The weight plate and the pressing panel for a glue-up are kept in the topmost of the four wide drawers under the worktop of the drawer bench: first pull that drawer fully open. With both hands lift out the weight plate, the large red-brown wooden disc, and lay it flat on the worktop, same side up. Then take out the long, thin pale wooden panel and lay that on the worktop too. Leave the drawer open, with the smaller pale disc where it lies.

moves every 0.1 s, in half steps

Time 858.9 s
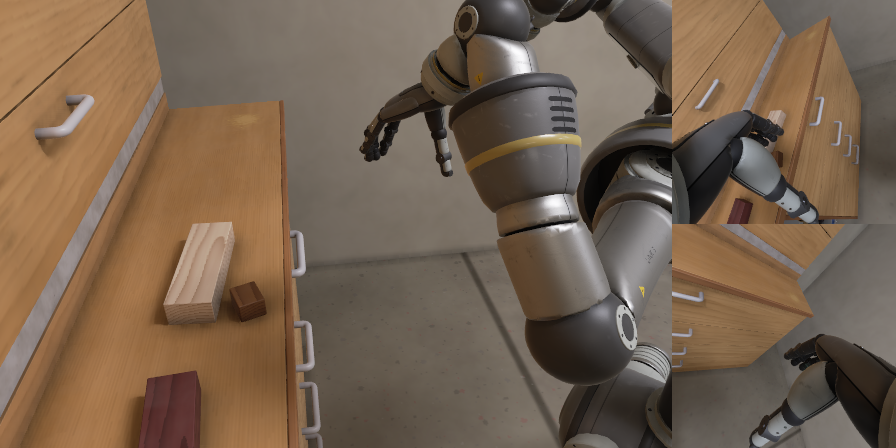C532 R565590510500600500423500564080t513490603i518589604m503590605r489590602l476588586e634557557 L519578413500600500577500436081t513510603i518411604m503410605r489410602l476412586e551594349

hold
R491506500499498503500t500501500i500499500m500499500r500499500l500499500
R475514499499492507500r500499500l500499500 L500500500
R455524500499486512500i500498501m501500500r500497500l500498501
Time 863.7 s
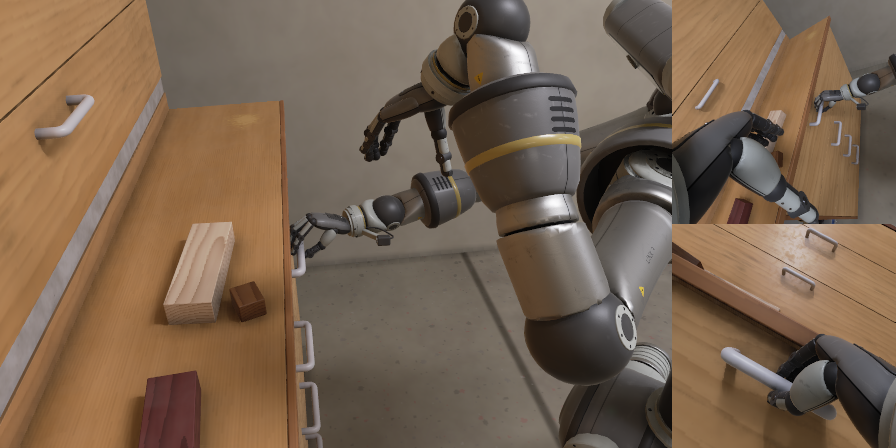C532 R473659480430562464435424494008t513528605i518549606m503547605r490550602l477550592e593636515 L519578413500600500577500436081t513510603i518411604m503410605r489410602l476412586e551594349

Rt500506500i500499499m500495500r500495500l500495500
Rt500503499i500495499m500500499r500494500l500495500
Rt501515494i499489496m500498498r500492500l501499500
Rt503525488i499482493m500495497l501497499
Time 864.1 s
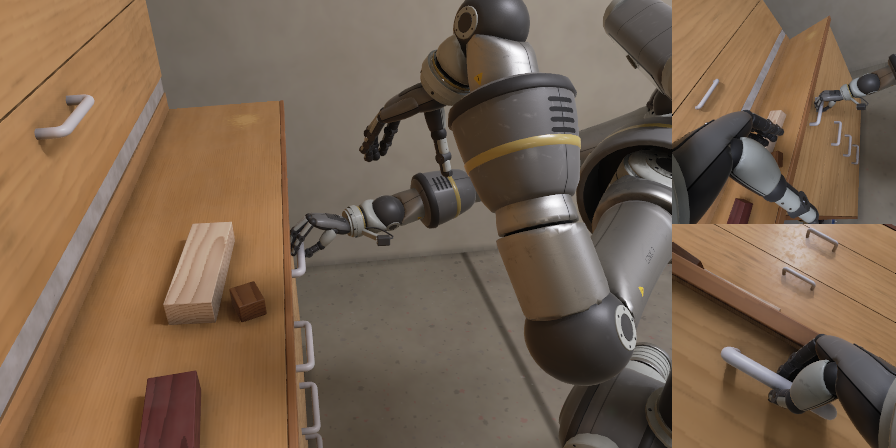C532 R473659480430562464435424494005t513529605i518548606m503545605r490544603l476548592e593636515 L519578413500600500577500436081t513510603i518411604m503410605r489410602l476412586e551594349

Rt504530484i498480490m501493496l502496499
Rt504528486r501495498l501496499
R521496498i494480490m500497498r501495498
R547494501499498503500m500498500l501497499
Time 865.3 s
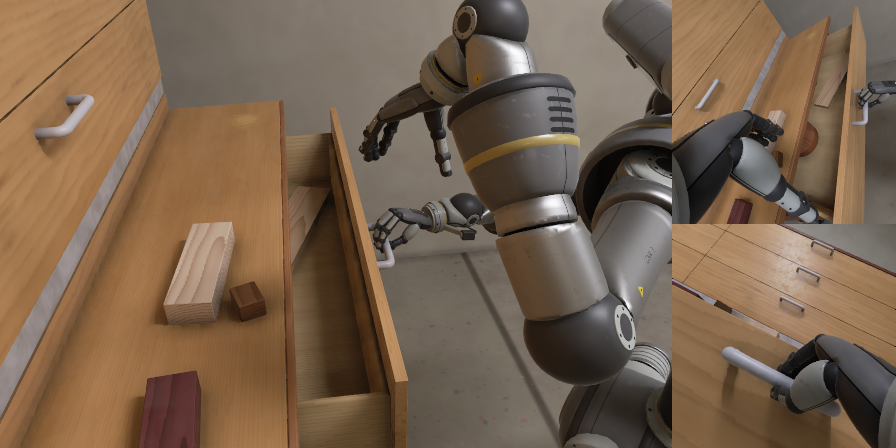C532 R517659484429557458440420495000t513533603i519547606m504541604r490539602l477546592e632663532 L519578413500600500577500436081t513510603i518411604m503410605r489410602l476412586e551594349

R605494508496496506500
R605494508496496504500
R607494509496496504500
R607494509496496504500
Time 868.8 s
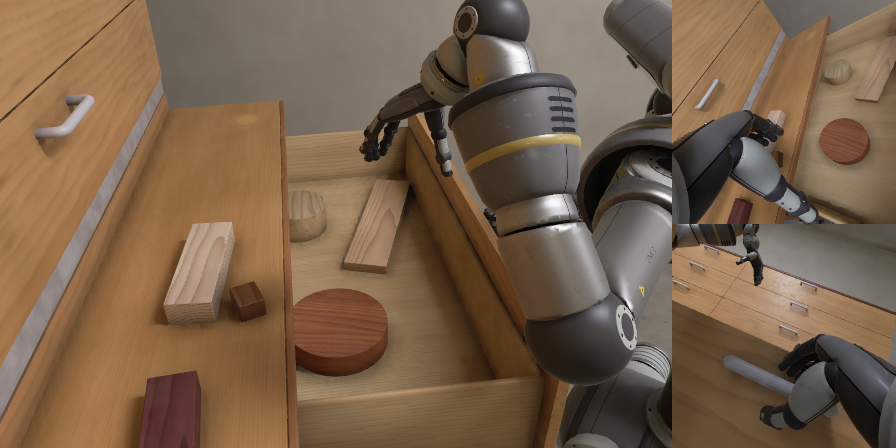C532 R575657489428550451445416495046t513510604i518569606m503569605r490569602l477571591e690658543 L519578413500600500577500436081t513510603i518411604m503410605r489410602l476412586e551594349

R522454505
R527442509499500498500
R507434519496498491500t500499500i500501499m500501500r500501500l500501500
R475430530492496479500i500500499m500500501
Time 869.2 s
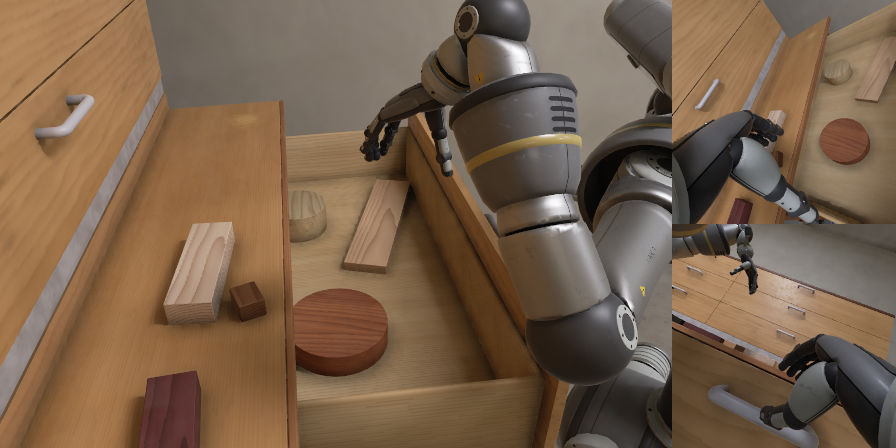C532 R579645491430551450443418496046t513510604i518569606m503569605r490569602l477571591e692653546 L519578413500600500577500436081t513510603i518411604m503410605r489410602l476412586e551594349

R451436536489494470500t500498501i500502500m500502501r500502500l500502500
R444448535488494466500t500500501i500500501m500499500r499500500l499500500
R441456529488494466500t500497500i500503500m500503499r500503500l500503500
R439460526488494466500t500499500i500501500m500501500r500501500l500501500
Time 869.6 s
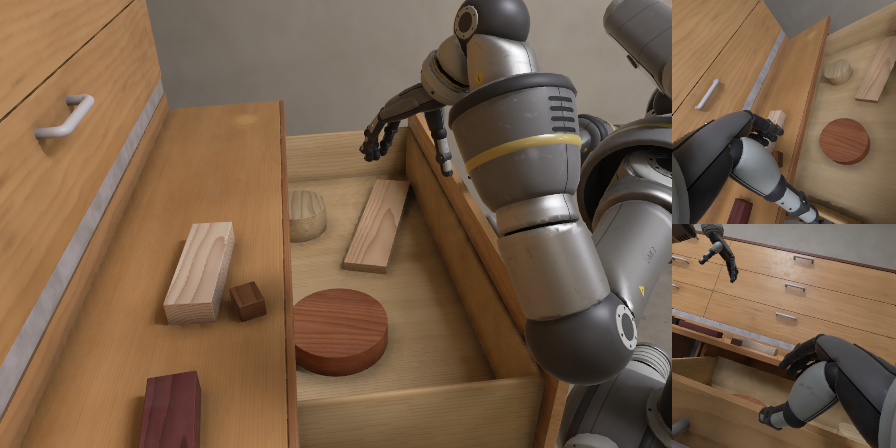C532 R567634498446562442425434500048t513509605i518570606m503570605r489570602l477572592e674642561 L519578413500600500577500436081t513510603i518411604m503410605r489410602l476412586e551594349

R422458523485496456500t500496500i500504500m500504500r500504500l501502500
R398452519480496443500t500499500i500501500m500501500r500501500l500502500
R384450509474498435500t500497500i500503500m500503500r500504500l500503500
R382454496472500431500i500501500m500501500r500501500l500501500
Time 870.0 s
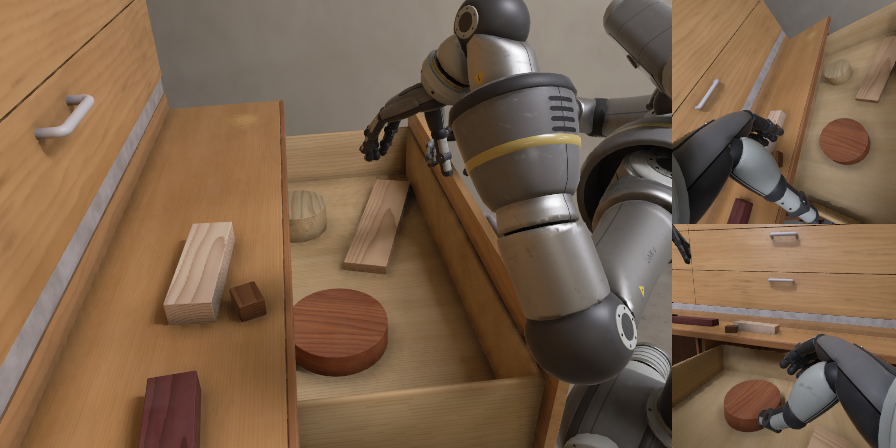C532 R547624502476568431405471505054t513506605i518573606m503573605r489573602l477576591e645629566 L519578413500600500577500436081t513510603i518411604m503410605r489410602l476412586e551594349

R386464483473504433500t500496500i500504500m500504500r500504500l500502499
R390470472472508434500m500502500r500501500
R394480466472514434500t500496500i500504500m500504500r500504500l500504499
R400484460472518436500t500497500i500503500m500501500r500502500l499503499
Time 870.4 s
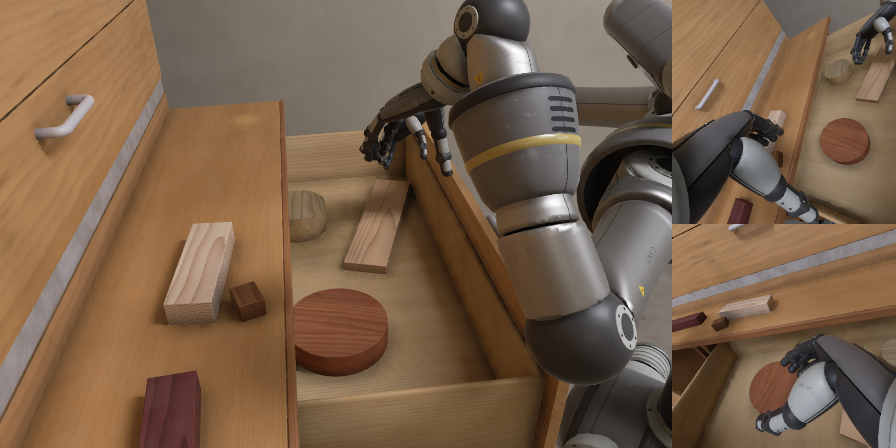C532 R523617495505555417403524510062t513502605i518577606m503576605r489576602l477576591e614617555 L519578413500600500577500436081t513510603i518411604m503410605r489410602l476412586e551594349

R410492458473524437500t500496500i500504500m500504500r500504500l499505498
R417496459474528439500t500496500i500504500m500502500
R429502461472534440500m500505500r500504500l500504498
R442508464473538442500t500496500i500504500m500502500r500503500e453450441
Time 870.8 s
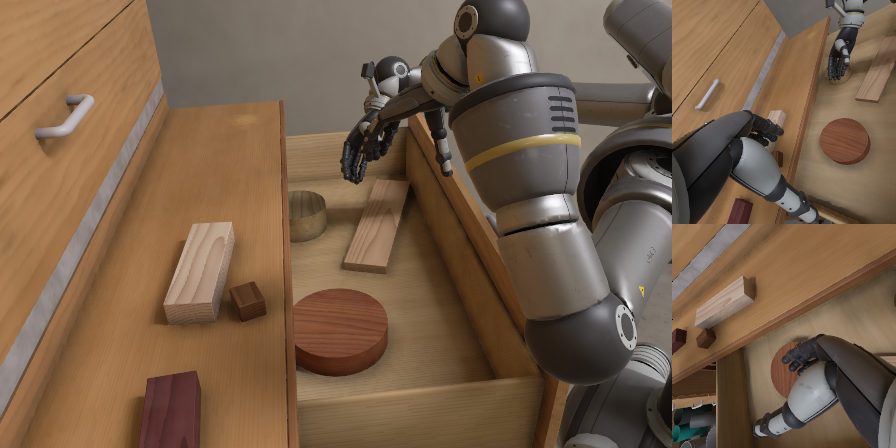C532 R505615485508532406429569517070t513497605i518582606m503580605r489580602l476581589e594607537 L519578413500600500577500436081t513510603i518411604m503410605r489410602l476412586e551594349

R459512476478542446500m500505500r500505500l500503498e474442466
R472514489481548449500t500494499i500505499m500507500r500507500l500504498e490448485
R489520501482552451500t500494499i500505499m500508500l500504498e506460508
R504526513483554453500r500505500e519478529
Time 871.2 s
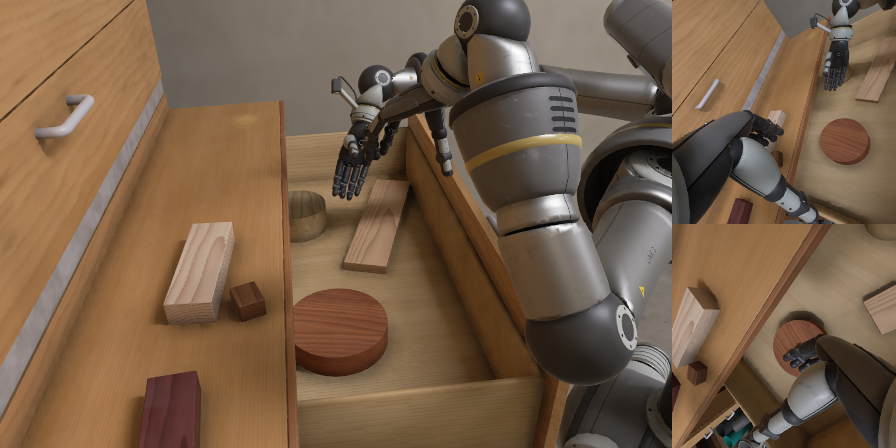C532 R498618482484517403470593521080t513492604i518587605m503587605r489588603l476586587e591596533 L519578413500600500577500436081t513510603i518411604m503410605r489410602l476412586e551594349

R513526522487546460500l500502499e521496534
R514518520491532473500
R512512514496520482500
R508506512496514488500
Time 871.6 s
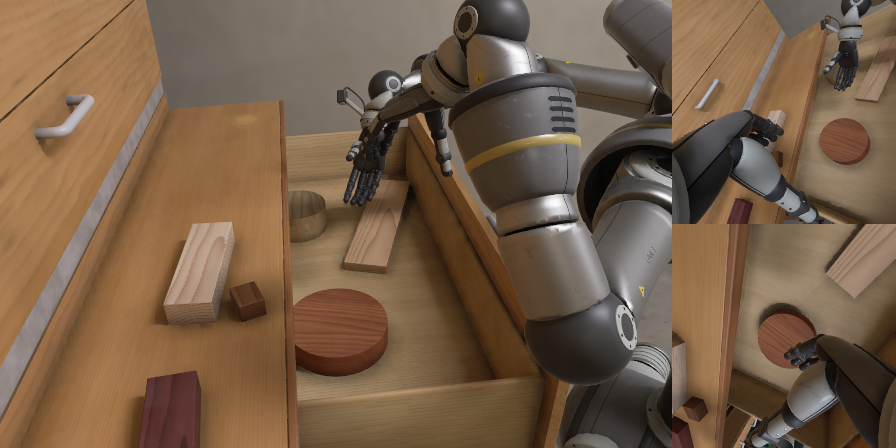C532 R500622486463516408496598519080t513489603i518589604m503589605r489590602l476588586e595595539 L519578413500600500577500436081t513510603i518411604m503410605r489410602l476412586e551594349

R506504508499510494500
hold
R502500499500500500500
R499500498
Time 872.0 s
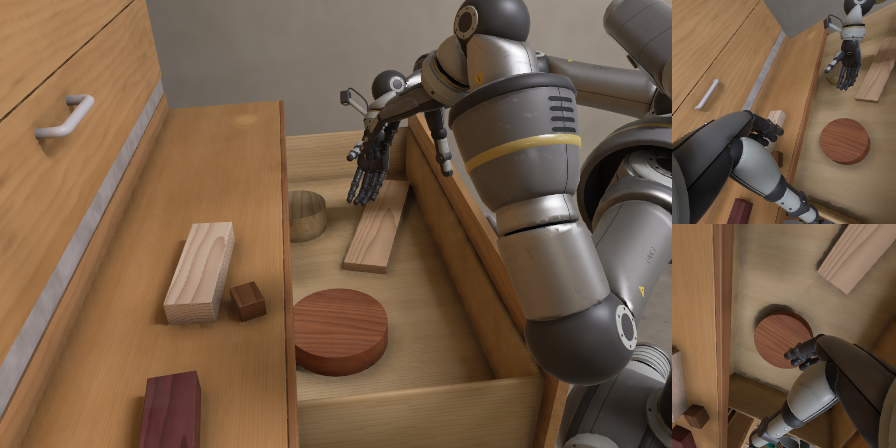C532 R501623487459517410501598518080t513489603i518589604m503589605r489590602l476588586e596595541 L519578413500600500577500436081t513510603i518411604m503410605r489410602l476412586e551594349

hold
R500500500
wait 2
R498508501499500498500 L498506501e496504504
R496526502e492538511 L494520505499500498500e482526513
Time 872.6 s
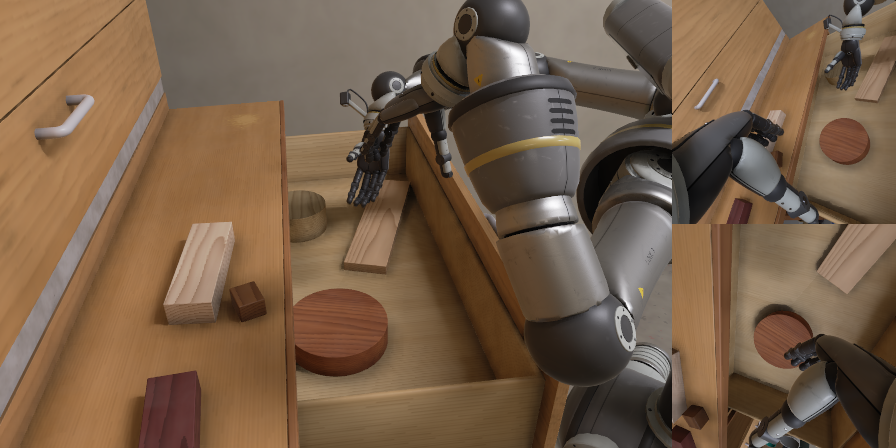C532 R501624487459516410501598517080t513489603i518589604m503589605r489590602l476588586e596595541 L519579413500600500577500436081t513510603i518411604m503410605r489410602l476412586e551595349

R496546502498500496500e487568527 L490538507498500496500e471548523
R496560504496500497500e485580537 L490552507496500497500e470562524
R497558504e487578536 L497556504e475570521
R502540499e487564531 L504542498e479560517
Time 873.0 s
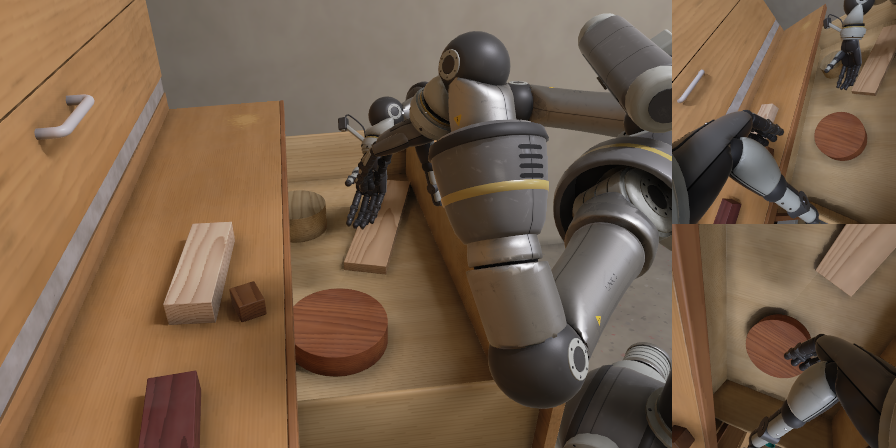C532 R500638488459516410503599516080t513489603i518589604m503589605r489590602l476588586e593612547 L518591414502600498577497436081t513510603i518411604m503410605r489410602l476412586e545608353

R503530496e487556527 L504532496e485550514
R502530499e486556525 L503532496e493544508
R502528499e486558525 L505532497503500501500e499540503
R503514496504500503500e484552521 L508522494504500503500e496536506
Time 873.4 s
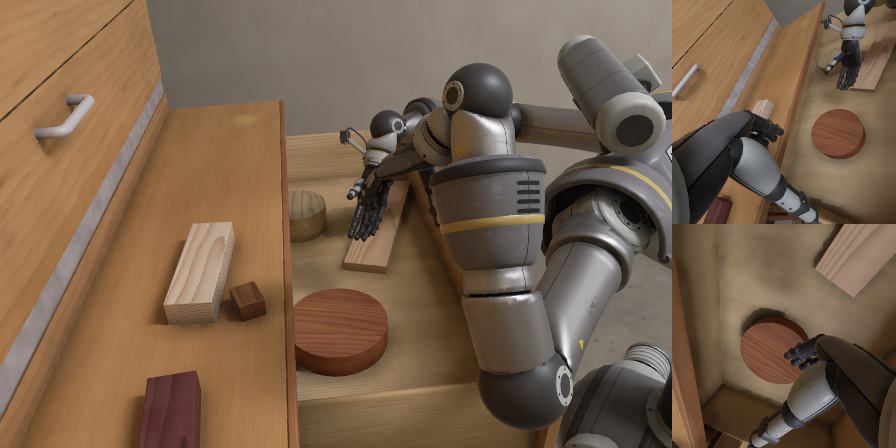C532 R501643487459516410503599516080t513489603i518589604m503589605r489590602l476588586e590625553 L518598414501600499577498436081t513510603i518411604m503410605r489410602l476412586e543618355

R503498496e488534512 L508506494e494520505
R502492499 L504498496501500502500
hold
hold
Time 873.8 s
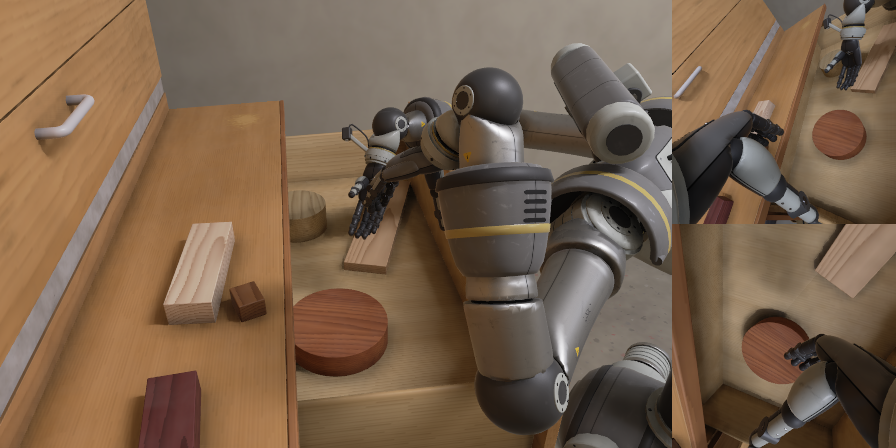C532 R501642487459517410501598518080t513489603i518589604m503589605r489590602l476588586e589629555 L520598413499600500577501436081t513510603i518411604m503410605r489410602l476412586e543621356

hold
hold
hold
hold
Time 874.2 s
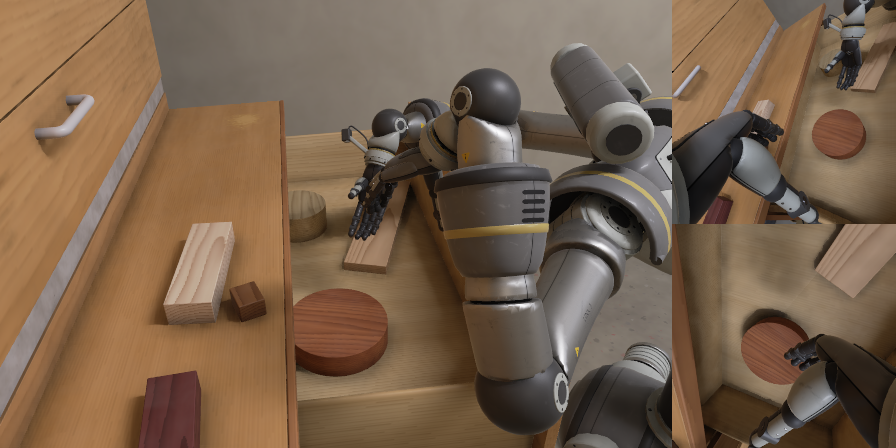C532 R501643487459517410501598518080t513489603i518589604m503589605r489590602l476588586e589629555 L519598413500600500577500436081t513510603i518411604m503410605r489410602l476412586e543621356

R500502500e501492502
Re504464509
Re506438513
Re506430508
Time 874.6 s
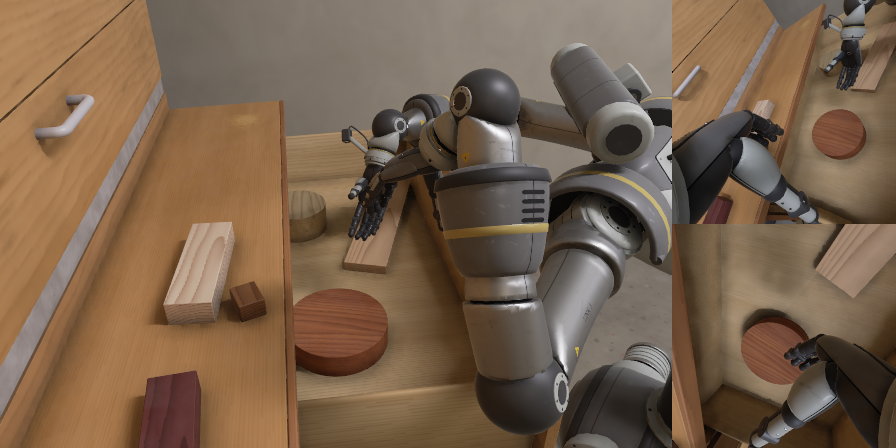C532 R501643487459517410502598517080t513489603i518589604m503589605r489590602l476588586e589622556 L519598413500600500577500436081t513510603i518411604m503410605r489410602l476412586e543621356

Re505430502
Re503430496 L500500500
Re503432492
Re502436486
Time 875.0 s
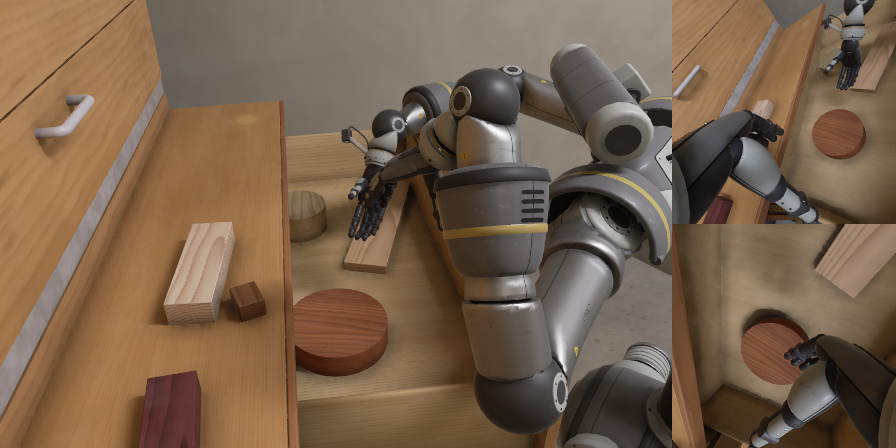C532 R501643487459516410502598517080t513489603i518589604m503589605r489590602l476588586e590606556 L519598413500600500577500436081t513510603i518411604m503410605r489410602l476412586e542621356

Re502440481
Re500444478
Re499448476
Re499448471
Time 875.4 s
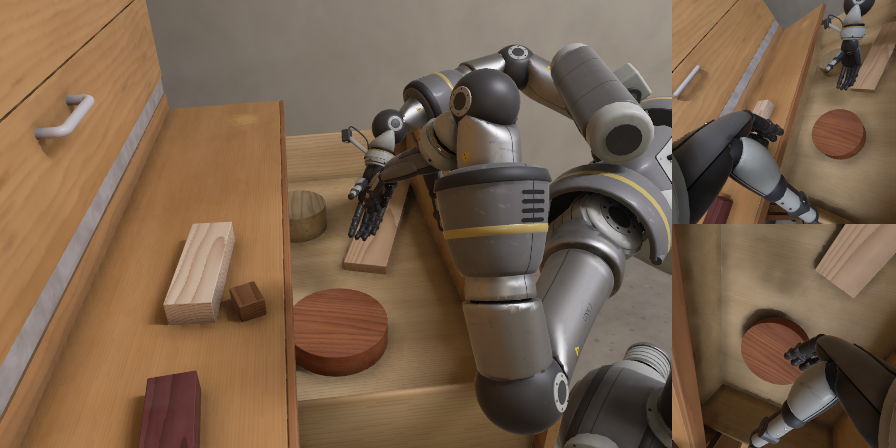C532 R501643487459516410502598517080t513489603i518589604m503589605r489590602l476588586e590594551 L519598413500600500577500436081t513510603i518411604m503410605r489410602l476412586e543621356

Re498452470
R500498500e496456466
Re495464467
Re496464464
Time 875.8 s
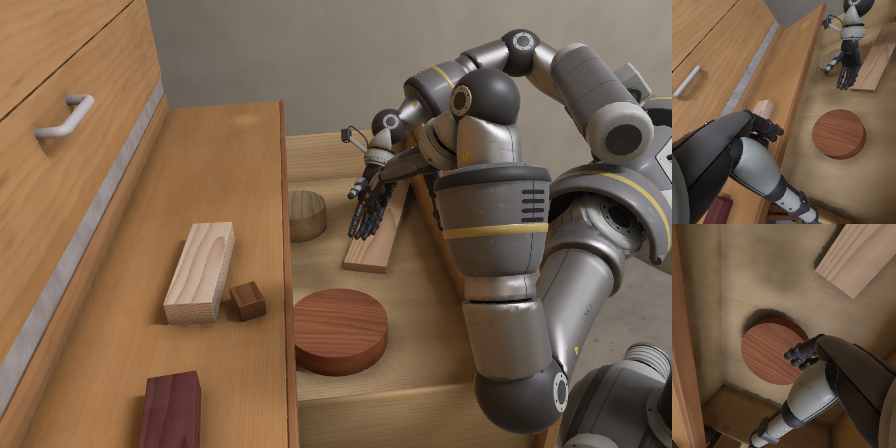C532 R501643487459516410502598517080t513489603i518589604m503589605r489590602l476588586e590584544 L519598413500600500577500436081t513510603i518411604m503410605r489410602l476412586e543621356

Re498470470
R500500500501500502500
R500500500
hold
hold
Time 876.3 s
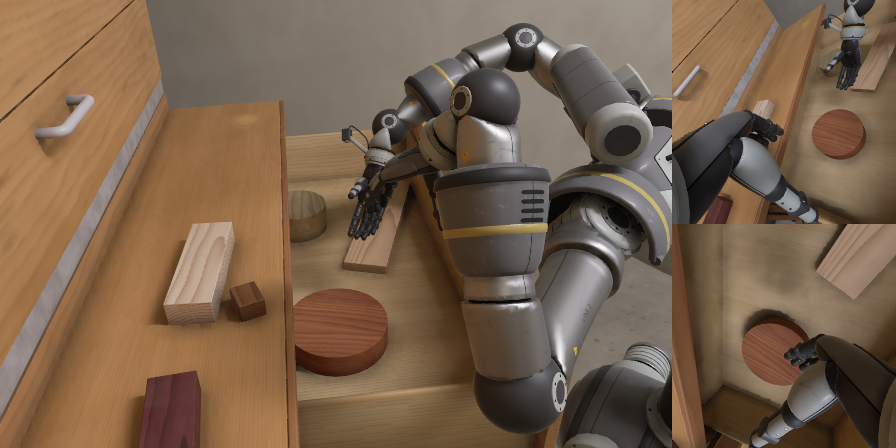C532 R501643487459516410501598518080t513489603i518589604m503589605r489590602l476588586e590580540 L519598413500600500577500436081t513510603i518411604m503410605r489410602l476412586e542621356

hold
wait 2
L498502501
L497502504502498499500
L496504506501496497500
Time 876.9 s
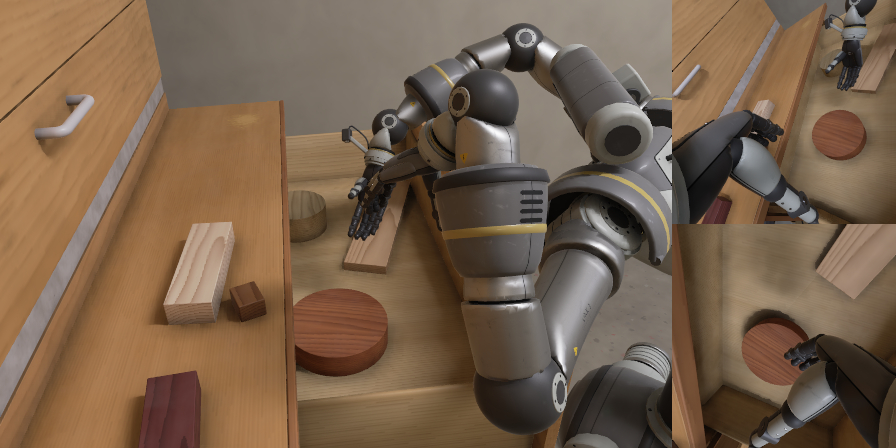C532 R501643487459516410501598518080t513489603i518589604m503589605r489590602l476588586e589580540 L519599413500600501577500437081t513510603i518411604m503410605r489410602l476412586e542621356

L495506507501496497500
L494506510503496496500
L493506513504494496500e491502504
L491508513504492496500e488502508
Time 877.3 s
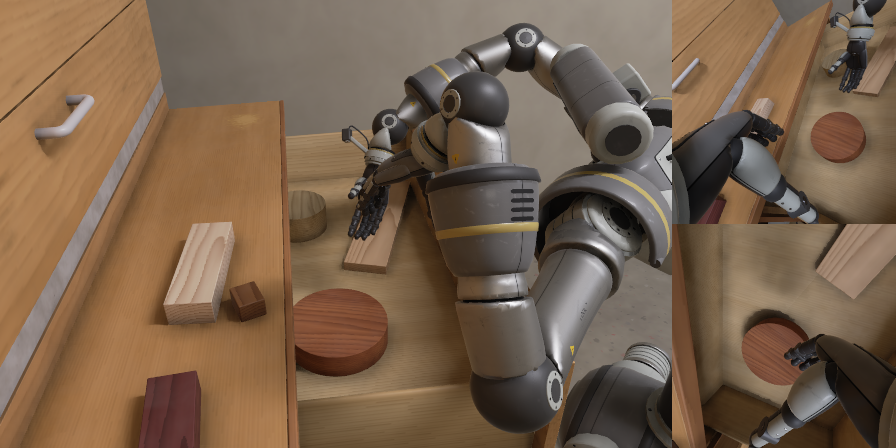C532 R501643487459516410501598518080t513489603i518589604m503589605r489590602l476588586e590580540 L518600416503600503580499440081t513510603i518411604m503410605r489410602l476412586e541621357

L490510516503492496500e489504505
L488510517504492496500e490500507
L487510520504490496500e489500505
L488512521504490494500e489500505
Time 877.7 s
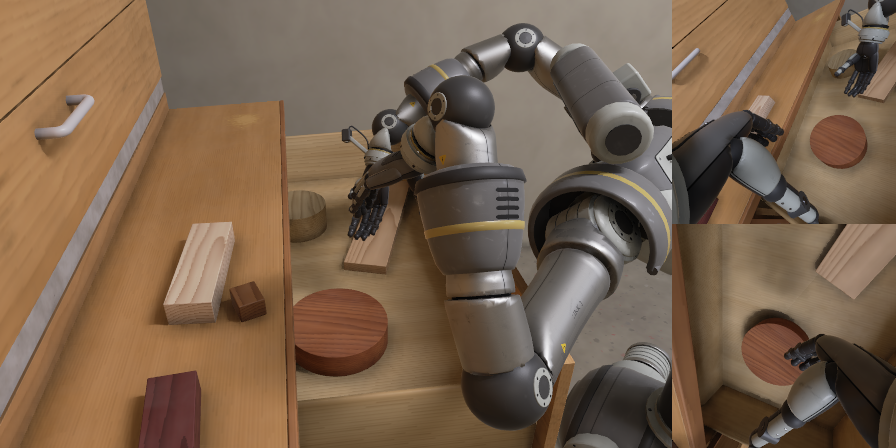C532 R501643487459517410501598518080t513489603i518589604m503589605r489590602l476588586e589580540 L515602420507600506584498446081t513510603i518411604m503410605r489410602l476412586e539622358

L489514523504490494500e489500505
L487514524504488494500e487500506
Re503500501 L486514525506486495500e488502508
L485516528506486495500
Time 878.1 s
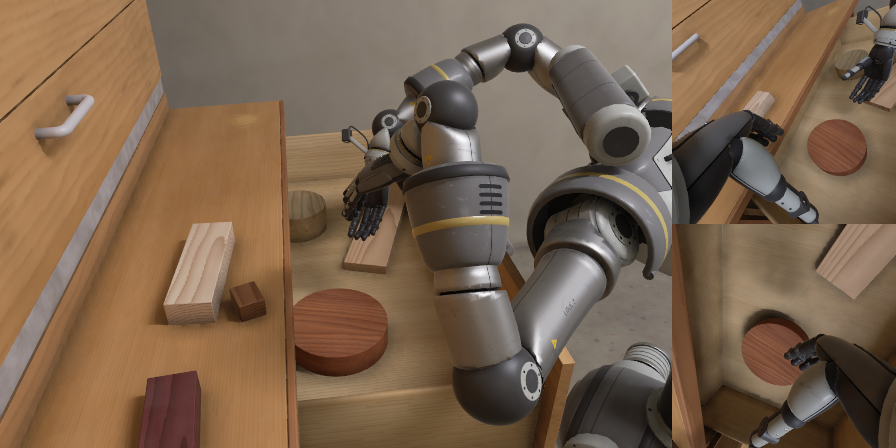C532 R501643487459516410501598518080t513489603i518589604m503589605r489590602l476588586e589581540 L512606426511599511589495454081t513510603i518411604m503410605r489410602l476412586e537622360

L487516529505486493500
L487516529504484494500
L486518529504484496500
L487518531504484496500
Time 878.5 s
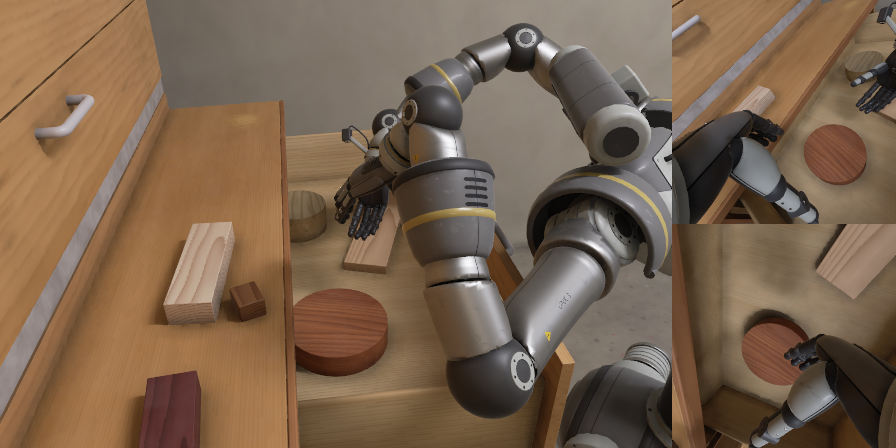C532 R501643487459516410501598518080t513489603i518589604m503589605r489590602l476588586e589580540 L509609433514598515593493464081t513510603i518411604m503410605r489410602l476412586e535620361

L487520531504482496500
L487520531504482496500
L487520529504482496500e492492506
L487520527504480496500e492492506
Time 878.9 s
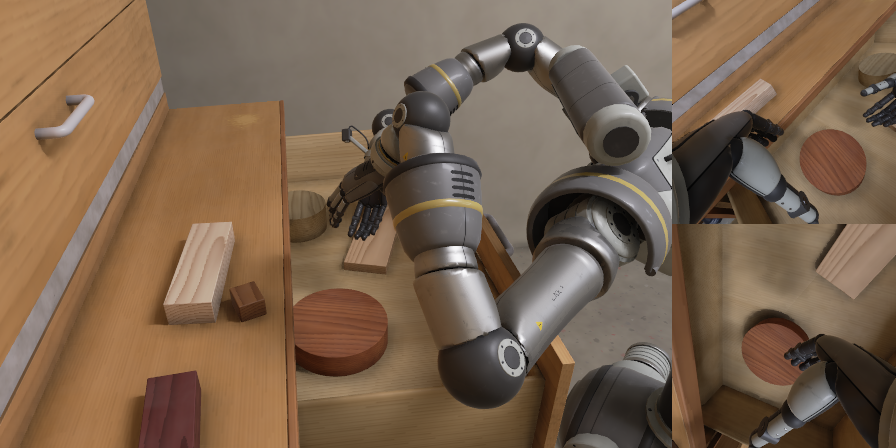C532 R501643487459516410501598518080t513489603i518589604m503589605r489590602l476588586e589580540 L506614439515597520597490478081t513510603i518411604m503410605r489410602l476412586e533618363

L488520526505480497500e494492505
L488522526505480497500e494492505
L487522524505480497500e494492505
L488524521505478497500e494494505
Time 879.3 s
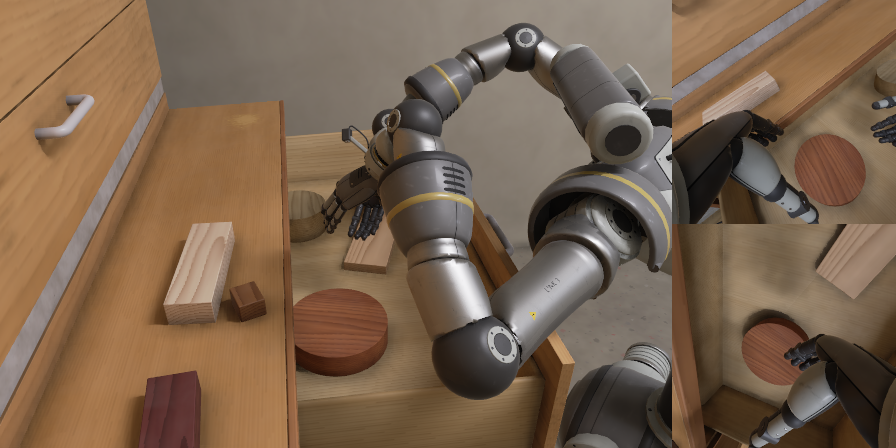C532 R501643487459516410501598518080t513489603i518589604m503589605r489590602l476588586e589580540 L504618445513595527599488493081t513510603i518411604m503410605r489410602l476412586e532616364

L487524518505478497500e494496505
L487524515506478499500e493500508
L487526513506478499500
L487526511506476499500
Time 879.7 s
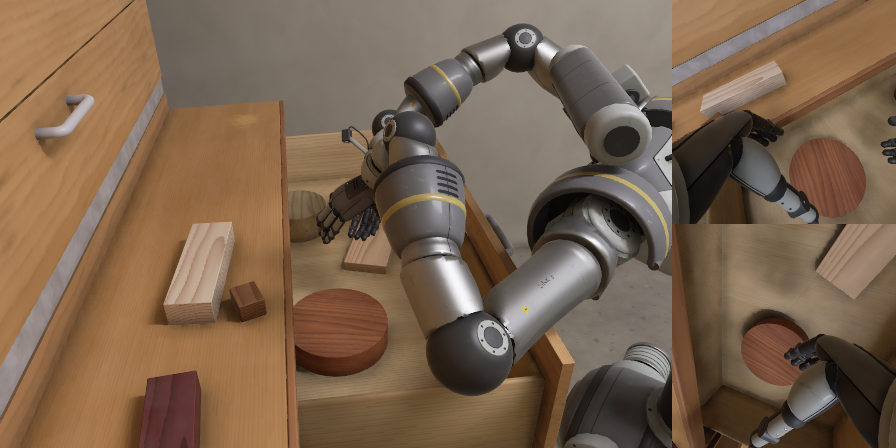C532 R501643487459517410501598518080t513489603i518589604m503589605r489590602l476588586e589581540 L501623448510594532599487507081t513510603i518411604m503410605r489410602l476412586e530616366

L488524508506476499500e500492500
L489526505506478499500e500498500
L490528503507478501500e500506500
R498504501499500498500 L487530502507476501500e500510500
